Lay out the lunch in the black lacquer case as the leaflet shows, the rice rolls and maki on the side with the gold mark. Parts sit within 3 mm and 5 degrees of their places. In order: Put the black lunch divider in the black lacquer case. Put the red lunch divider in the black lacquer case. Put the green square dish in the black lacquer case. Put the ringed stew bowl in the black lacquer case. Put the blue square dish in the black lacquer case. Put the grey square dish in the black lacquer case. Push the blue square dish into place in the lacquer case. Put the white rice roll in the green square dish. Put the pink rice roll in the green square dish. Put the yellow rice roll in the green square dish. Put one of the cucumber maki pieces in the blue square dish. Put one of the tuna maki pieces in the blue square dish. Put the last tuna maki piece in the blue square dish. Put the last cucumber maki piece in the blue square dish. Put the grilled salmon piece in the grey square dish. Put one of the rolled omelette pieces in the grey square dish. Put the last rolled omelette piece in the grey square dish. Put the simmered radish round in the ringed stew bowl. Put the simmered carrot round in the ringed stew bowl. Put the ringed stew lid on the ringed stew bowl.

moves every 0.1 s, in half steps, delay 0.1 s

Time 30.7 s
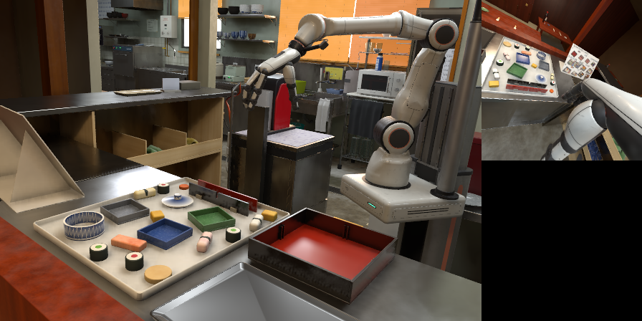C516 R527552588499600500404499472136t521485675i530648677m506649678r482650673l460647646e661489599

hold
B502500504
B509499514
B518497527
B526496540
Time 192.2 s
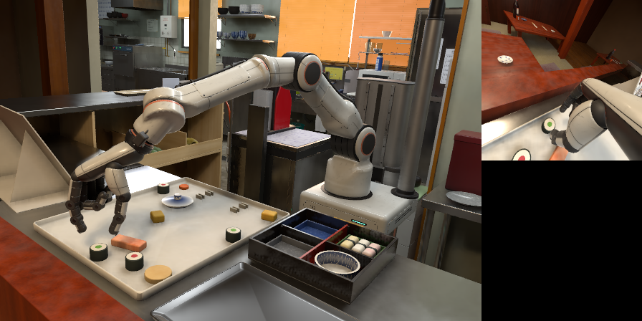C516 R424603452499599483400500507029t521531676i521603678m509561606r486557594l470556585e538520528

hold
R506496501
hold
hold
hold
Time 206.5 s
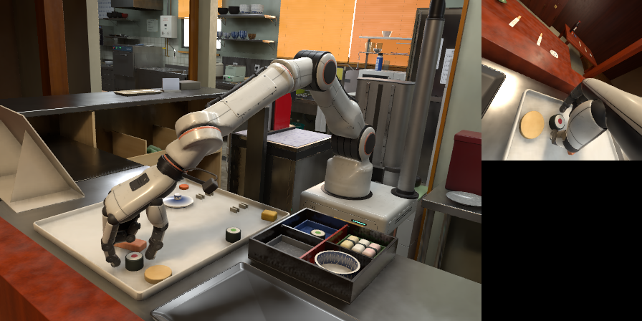C516 R446612439492599515411500455030t521531677i522602679m509562605r486557594l470556585e547518521

Rt500504500i499496500
Rt501510500i500490500
Rt500513500i500486500
Rt500501500i500497499
Rt500503499i500495498m500500498r500500498l501500498
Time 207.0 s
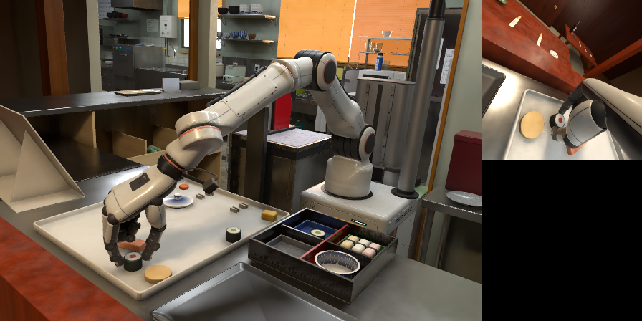C516 R446612439492599515411499455018t521539677i521594679m509561605r486557594l470556585e547518521

Rt501504498m500499495r500500496l501500496
Rt501507498i500495499m500499495r500500496
Rt501506499m500500495r500500496l501501496
Rm500500495r500500496l501501496
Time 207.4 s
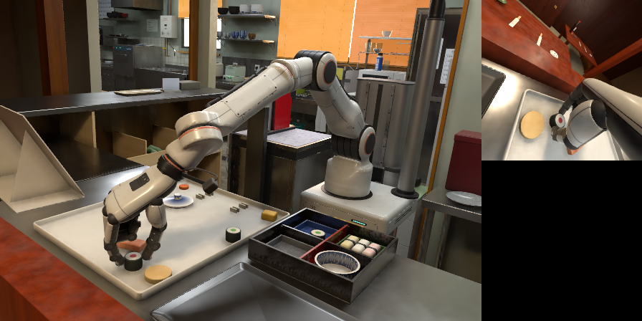C516 R446612439492599515411500455017t521539676i521594678m509561601r486557590l470556581e547518521

Rr500501496l500501497
Rt500505499m500501497r500501497l500501498
hold
Rm500501498r499502498l500501499
hold
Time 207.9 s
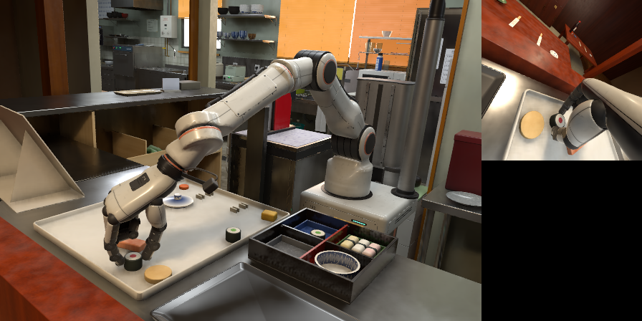C516 R446612439492599515411500455018t521539676i521594678m509562595r486559584l469558576e547518521

R502498503
hold
hold
hold
R501472502
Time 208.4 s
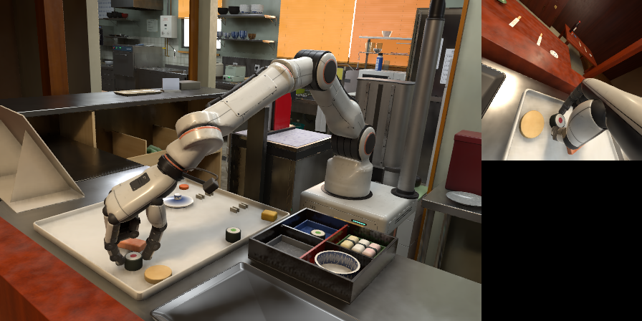C516 R446612439492599515411500455018t521539676i521594678m509562594r486559584l469558576e547518521

R508450505
R536444515499502503500
R569458530499502503500
R588466539498502504500
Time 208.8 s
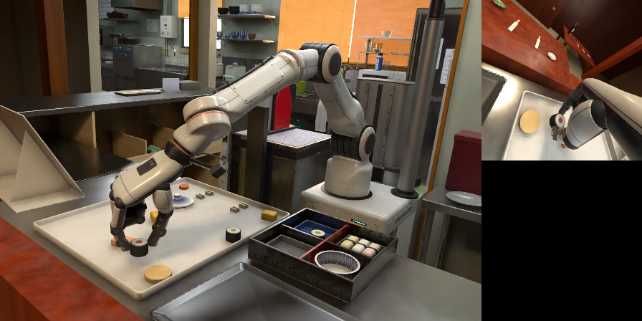C516 R451604441491599515410498456018t521539676i521594678m509562594r486559584l469558576e550513523

R593476543498504504500
R598482542500504504500
R598484542500504504500
R599484544499504503500
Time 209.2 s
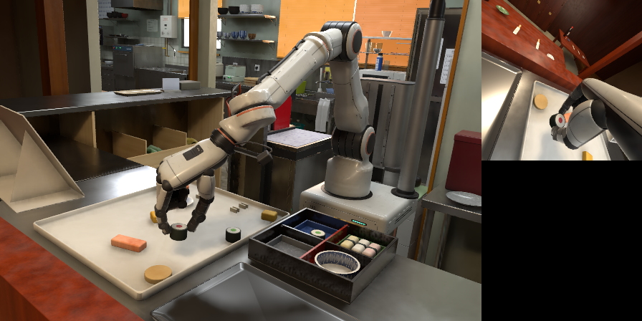C516 R474598451486598512409492458018t521539676i521594678m509562594r486559584l469558576e569496538

R599486544501504502500
R599490544501502502500
R600494543499502503500
R600496543499504503500
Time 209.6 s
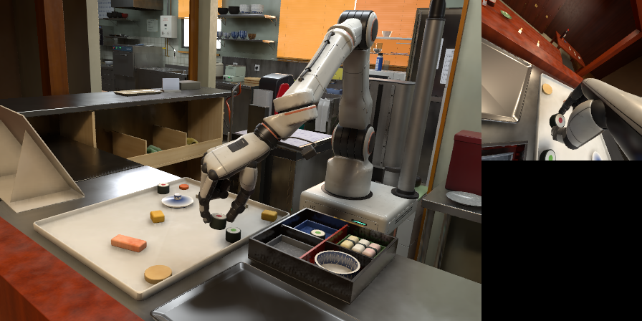C516 R493596459483598511409489460018t521539676i521594678m509562594r486559584l469558576e579490547

R602498545501504502500
R599502544501504502500
R599504544499504503500
R598506542499504503500
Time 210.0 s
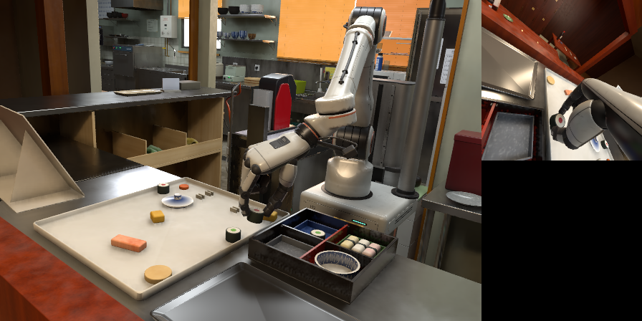C516 R515596468479597510409484463018t521539676i521594678m509562594r486559584l469558576e589486561

R598508542501504502500
R591508540501502502500
R579508535500502500500
R559506526502502499500
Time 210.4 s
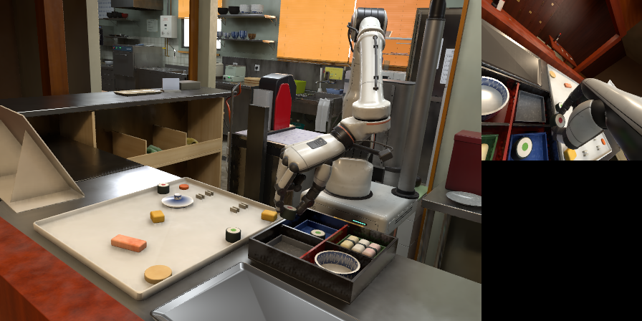C516 R535597477475597508409479464018t521539676i521594678m509562594r486559584l469558576e594486573

R542504518
R521502511502502496500
hold
hold
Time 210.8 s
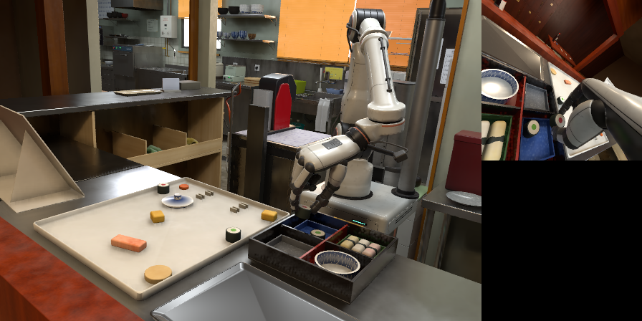C516 R543598481475596509408479466018t521539676i521594678m509562594r486559584l469558576e594486578

hold
hold
hold
R500500500
hold
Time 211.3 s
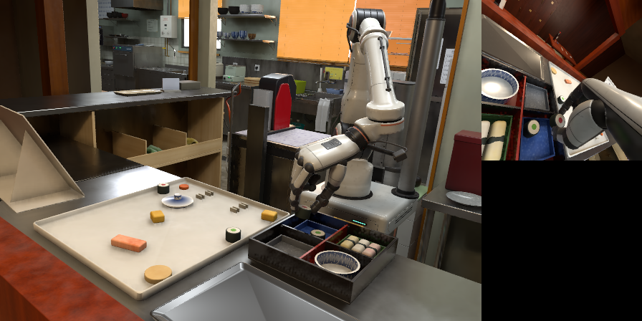C516 R543598480476597509408481466018t521539676i521594678m509562594r486559584l469558576e594486578

R498500501
hold
hold
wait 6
R504520500
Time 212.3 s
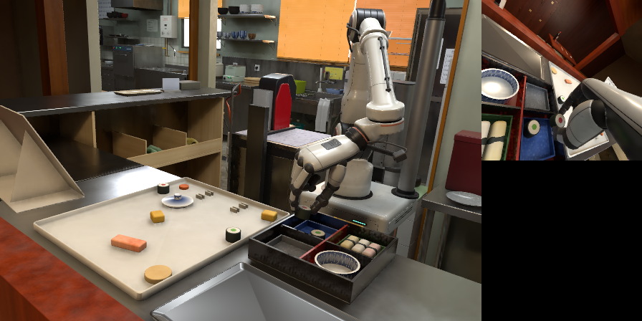C516 R543598480476597509408481466018t521539676i521594678m509562594r486559584l469558576e594486578

R506540498500498500500
R504546500
R503540501
R501532502
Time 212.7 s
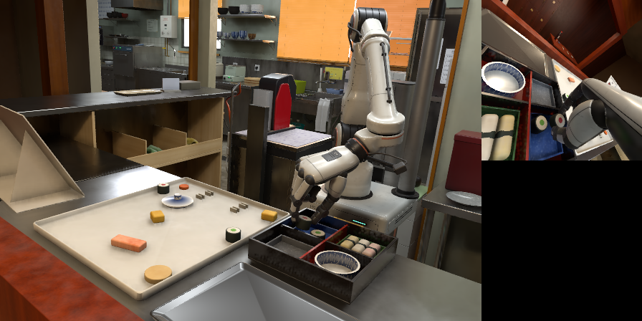C516 R544606480476597509408481465018t521539676i521594678m509562594r486559584l469558576e594486572

R498522501
R498512501
hold
R501498502
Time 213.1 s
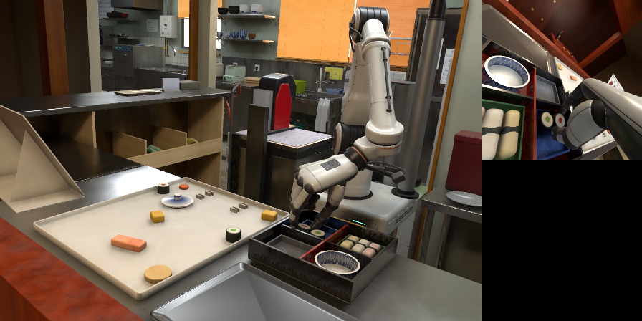C516 R544611480476597509408481465018t521539676i521594678m509562594r486559584l469558576e593486568

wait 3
Rt500503500i500498500
Rt500499500i500499500
Ri500501500
Rt500498500i500501500
